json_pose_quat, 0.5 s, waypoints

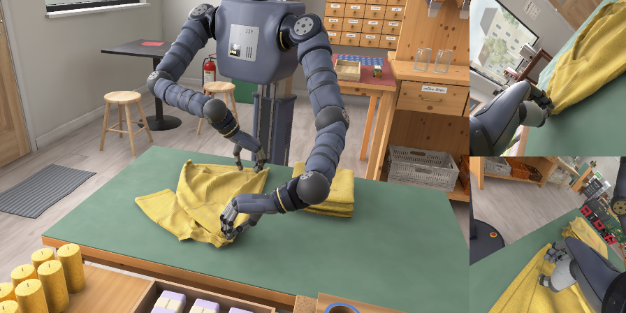R 314 188 24, -2 2 -100, -67 75 3, 31, tips 15 24 124, 21 70 125, 4 71 125, -13 71 122, -28 73 109. L 623 373 26, 33 -26 -91, -34 86 -38, 0, tips 12 -47 121, 22 -53 125, 3 -57 126, -13 -50 122, -28 -52 109. Base. Camera 1229 832 583, -72 -55 -43, -62 78 3
{"right": {"position": [0.314, 0.188, 0.024], "rotation": [0.004, 0.356, -0.934, -0.013], "gripper": 0.031, "thumb": [0.015, 0.024, 0.124], "index": [0.021, 0.070, 0.125], "middle": [0.004, 0.071, 0.125], "ring": [-0.013, 0.071, 0.122], "little": [-0.028, 0.073, 0.109]}, "left": {"position": [0.623, 0.373, 0.026], "rotation": [0.139, -0.205, 0.954, -0.167], "gripper": 0.000, "thumb": [0.012, -0.047, 0.121], "index": [0.022, -0.053, 0.125], "middle": [0.003, -0.057, 0.126], "ring": [-0.013, -0.050, 0.122], "little": [-0.028, -0.052, 0.109]}, "base": [0.000, 0.000, 0.000]}

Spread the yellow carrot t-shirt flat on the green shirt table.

{"right": {"position": [0.315, 0.187, 0.015], "rotation": [0.003, 0.355, -0.935, -0.013], "gripper": 0.032, "thumb": [0.015, 0.023, 0.124], "middle": [0.004, 0.070, 0.125], "ring": [-0.013, 0.072, 0.122]}, "left": {"thumb": [0.019, -0.072, 0.107], "index": [0.019, -0.037, 0.117], "middle": [0.005, -0.046, 0.120], "ring": [-0.013, -0.051, 0.122]}}
